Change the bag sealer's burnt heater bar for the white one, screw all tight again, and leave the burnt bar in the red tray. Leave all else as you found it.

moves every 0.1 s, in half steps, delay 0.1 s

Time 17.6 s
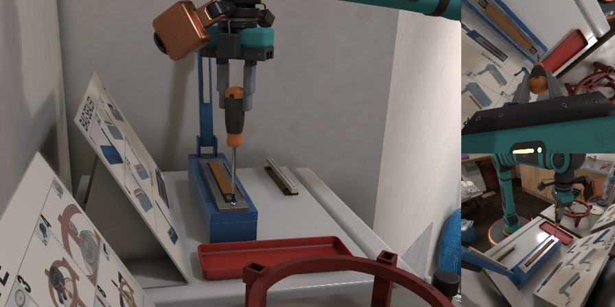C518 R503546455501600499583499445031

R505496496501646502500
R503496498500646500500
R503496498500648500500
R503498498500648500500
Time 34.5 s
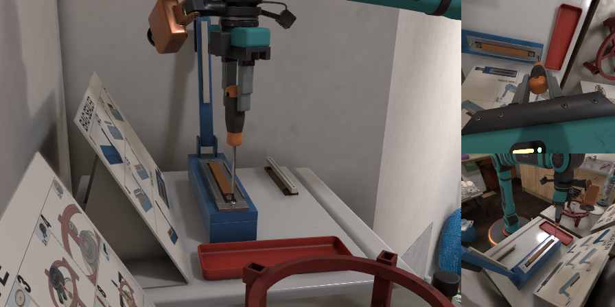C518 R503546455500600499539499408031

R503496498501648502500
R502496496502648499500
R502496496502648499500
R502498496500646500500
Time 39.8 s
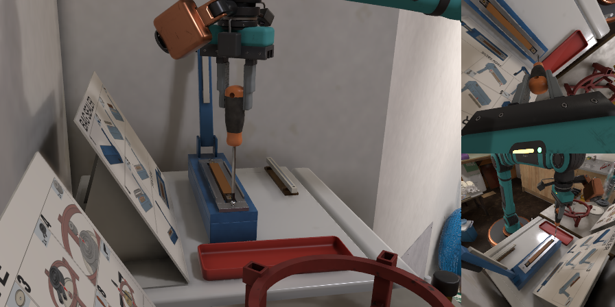C518 R503546455500600499585499447031

R505496496500646500500
R503496498500646500500
R503496498500648500500
R503498498500646500500
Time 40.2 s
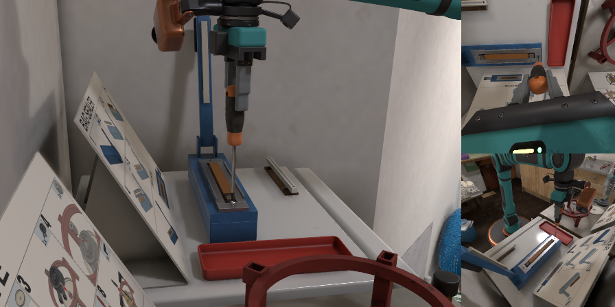C518 R503545455500600499519499402031

R503496498500646500500
R502498496500646500500
R502496496500648500500
R500498497502648499500
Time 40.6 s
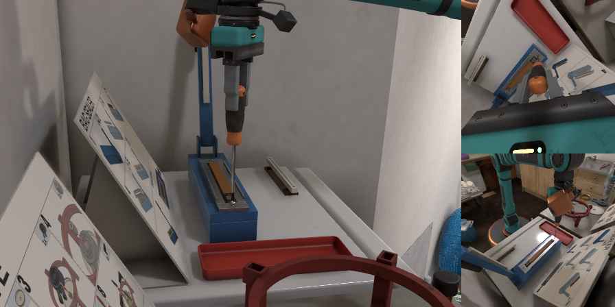C518 R503545454499600499442499418031

R500496497500648500500
R500496497499646498500
R500498497499644498500
R502502499499614498500
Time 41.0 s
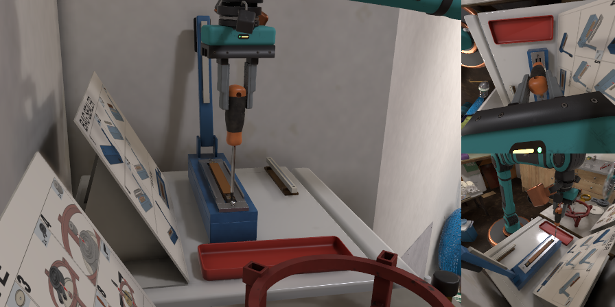C518 R503545454499600500401499486031

R500510500500576500500
R503510500500538500500
R503506500
hold
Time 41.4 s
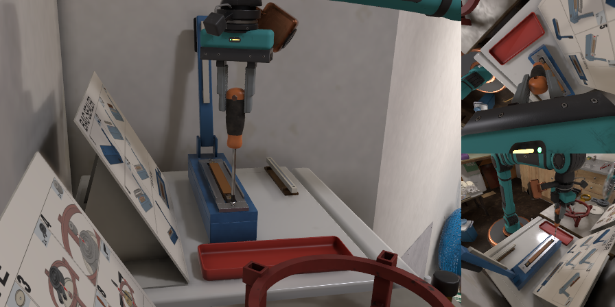C518 R503547454500600500402500520031

hold
hold
R503500498500454500500
R504500499500408500500
R504500499500368500500
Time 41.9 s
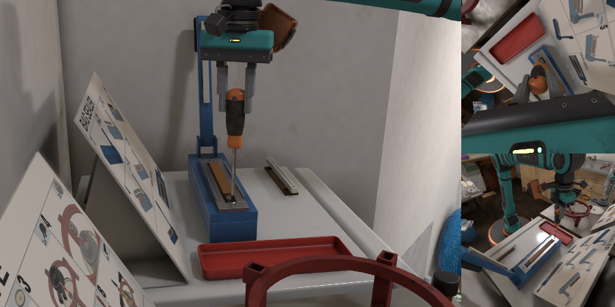C518 R503547454500600500400500503031

R506500501500356500500
R506500501501352502500
R506500501501350502500
R504500502501350502500
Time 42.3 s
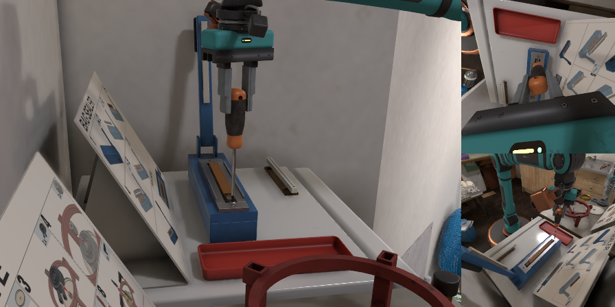C518 R503547454500600500428500430031

R504500502500350500500
R502500503500350500500
R502500503500350500500
R501500502500350500500
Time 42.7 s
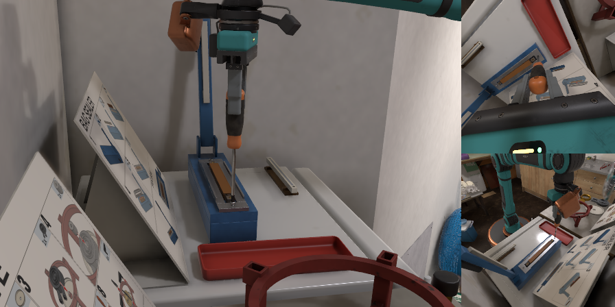C518 R503547455500600500502500400031

R501500502500350500500
R501500502500350500500
R501500502500350500500
R501500502500350500500
